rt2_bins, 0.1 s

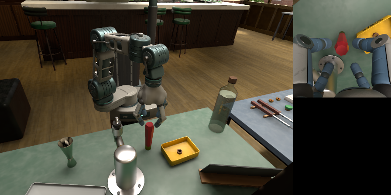R 449 73 1098, 0 0 -100, 89 45 0, 64, tips 0 -42 157, 42 0 157, 0 42 157, -41 0 158. Base. Camera 987 -54 1556, -82 16 -55, 17 98 4

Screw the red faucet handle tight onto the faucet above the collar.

0 128 128 128 128 128 128 153 128 128 128 128 128 128 128 128 128 128 128 128 128 128 128
